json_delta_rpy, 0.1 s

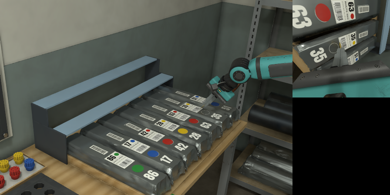R 632 -85 114, 53 -17 -83, 79 -25 56, 0. Camera 509 1312 782, 25 -87 -43, -95 -30 5

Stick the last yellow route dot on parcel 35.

{}
